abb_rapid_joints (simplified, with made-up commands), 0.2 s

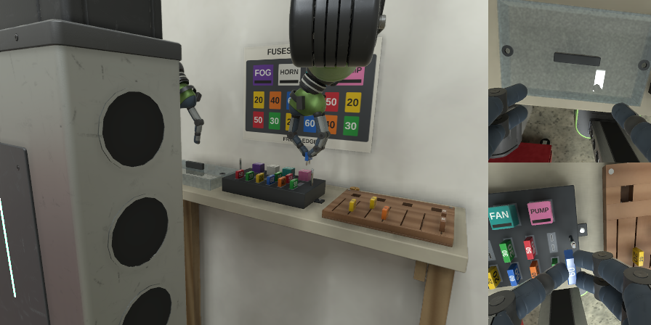R joints -16 -1 98 33 -86 109, 444 -63 979, -1 -9 -100, -2 -100 9, 2, tips 0 -8 144, 12 11 146, -12 11 146. L joints 27 -4 103 38 -112 72, 405 312 986, 4 1 -100, -1 -100 -1, 80, tips 0 50 145, 12 -48 147, -12 -48 147. Torso joints 834. Base. Camera -296 -344 1118, 83 52 -22, 54 -84 1
T_ROB_R: MoveAbsJ [-16.5,-0.7,98.3,33.0,-86.4,109.2], v10, fine, tool0;
T_ROB_R: g_MoveTo 2.0;
T_ROB_R: Set_thumb [0.0,-8.3,143.6];
T_ROB_R: Set_index [11.5,10.8,145.9];
T_ROB_R: Set_middle [-11.5,10.8,145.9];
T_ROB_L: MoveAbsJ [26.7,-4.4,102.6,38.3,-111.8,72.0], v10, fine, tool0;
T_ROB_L: g_MoveTo 80.3;
T_ROB_L: Set_thumb [0.0,49.5,145.5];
T_ROB_L: Set_index [11.5,-47.9,146.9];
T_ROB_L: Set_middle [-11.5,-47.9,146.9];
Set_torso [834.1];
Set_base [0.0,0.0,0.0];

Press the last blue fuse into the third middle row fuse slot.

T_ROB_R: MoveAbsJ [-26.3,3.5,92.3,29.9,-80.0,116.5], v300, fine, tool0;
T_ROB_R: g_MoveTo 0.0;
T_ROB_R: Set_thumb [0.0,20.3,125.2];
T_ROB_R: Set_index [11.5,-13.8,133.4];
T_ROB_R: Set_middle [-11.5,-13.4,132.8];
T_ROB_L: g_MoveTo 80.6;
T_ROB_L: Set_thumb [0.0,49.2,146.1];
T_ROB_L: Set_index [11.5,-48.3,147.0];
T_ROB_L: Set_middle [-11.5,-48.3,147.0];
